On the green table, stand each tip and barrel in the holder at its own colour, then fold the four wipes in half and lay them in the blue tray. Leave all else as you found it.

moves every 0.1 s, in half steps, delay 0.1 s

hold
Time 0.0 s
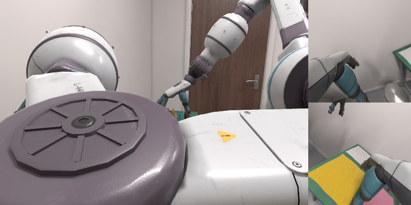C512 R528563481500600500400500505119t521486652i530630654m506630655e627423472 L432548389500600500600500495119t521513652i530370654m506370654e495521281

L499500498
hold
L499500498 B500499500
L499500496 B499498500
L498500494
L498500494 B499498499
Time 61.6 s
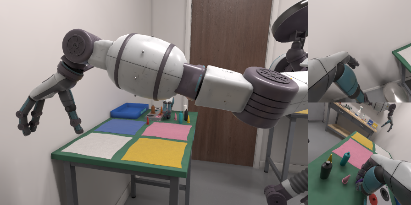C512 R529593586500600500467500406006t521543653i530571654m506570654e641560632 L432548390500600500600500495119t521513652i530370654m506370654e567520367

R500454500t501507499
R500456500
R500456500
R500454500t502507498m500498499
R501456502e495476505
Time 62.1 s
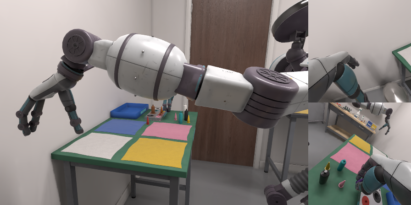C512 R529582586500600500467500406006t521544653i530571655m506570654e639556633 L433548390500600500600500495119t521513652i530370654m506370654e567520367

R499458513500504500500
R500462523500508500500t501507498i500494498
R499476527500514500500
R498490530500522500500
R499500535500526500500
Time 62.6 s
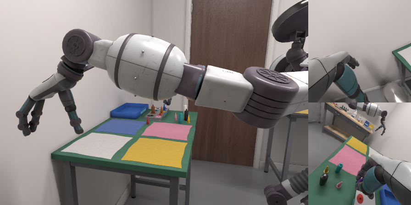C512 R529570590500600500461500408006t521544653i530571655m506570654e639551635 L433548390500600500600500495119t521513652i530370654m506370654e567520367

R499500542500528500500
R498498544500528500500
R500500544500528500500
R500502544500528500500
R500500546500528500500
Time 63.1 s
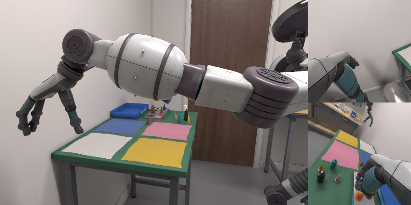C512 R528570600500600500441500419006t521544653i530570655m506570654e646550639 L433548390500600500600500495119t521513652i530370654m506370654e567520367

R498500546501526502500
R498500544501526502500
R498500544500528500500e526488513
R498500544500528500500
R500500546502528499500
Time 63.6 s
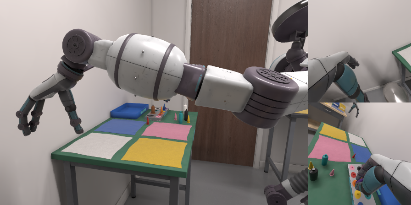C512 R528570613500600499421500439006t521544653i530570655m506570654e653548642 L433548390500600500600500495119t521513652i530370654m506370654e567520367

R500500544501526502500
R498500546501526502500
R498500546500528500500
R500500544502528499500
R498500544502528499500
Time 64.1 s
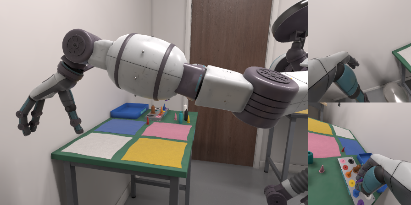C512 R528570626500600499408500461006t521544653i530570655m506570654e658547644 L433548390500600500600500495119t521513652i530370654m506370654e567520367

R498500544500528500500
R500500544501526502500
R500500539502526501500
R499502534502526499500
R498506530500522500500
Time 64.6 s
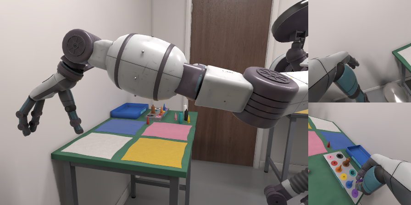C512 R527570637500600500401500486006t521544653i530570655m506570654e662545646 L432548390500600500600500495119t521513652i530370654m506370654e567520367

R497514528500518500500
R499526521e511500503
R500536515
R500536508
R500536500
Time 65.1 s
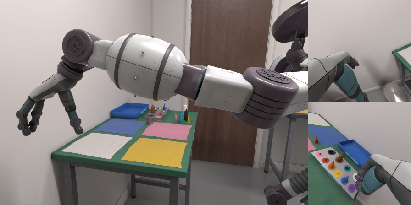C512 R527575644500600500400500499006t521544653i530570655m506570654e664546646 L433548390500600500600500495119t521513652i530370654m506370654e567520367

R499534498
R500534500501502502500
R500526500
R500520500
hold
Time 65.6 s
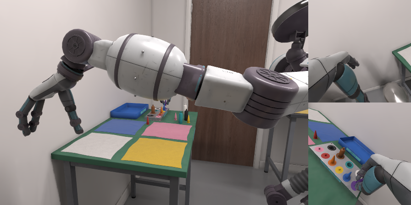C512 R527584644500600500400500499006t521544653i530570655m506570654e665549646 L432548390500600500600500495119t521513652i530370654m506370654e567520367

R500504500
Rt502508498m500499500
hold
hold
R500502500
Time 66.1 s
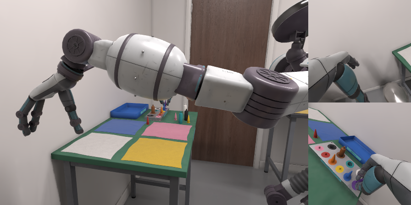C512 R527586644500600500400500499006t522544653i530571655m506570655e665549646 L432548390500600500600500495119t521513652i530370654m506370654e567520367

R500504500501500498500
R502508499
R501510498
R500512500
R500510500
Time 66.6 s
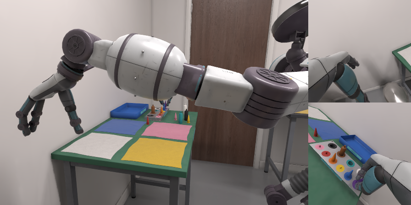C512 R527587644501600500400501499006t522544653i530571655m506570655e665550646 L432548390500600500600500495119t521513652i530370654m506370654e567520367

R500510500
R500512500
R500510500
R500508500
Rt502506498
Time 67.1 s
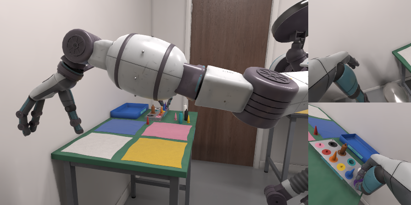C512 R527590644501600500400501499006t522544653i530571655m506570655e665551645 L432548390500600500600500495119t521513652i530370654m506370654e567520367

Rt502505499i499495499
hold
hold
Rt501503499i500497499
Rt500501500i501500500m500501500
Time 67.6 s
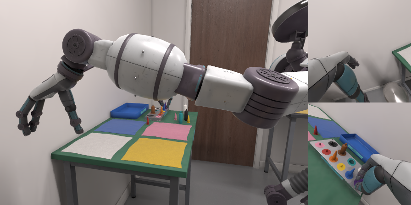C512 R527590644501600500400501499007t522543654i530571655m506570655e665551645 L433548390500600500600500495119t521513652i530370654m506370654e567520367

Rt500500499i500501500
Rt500499500m500501500
Ri500501500m500501500
Rt500499500i500502499m500502500
Rt500495500i500506499m500506500
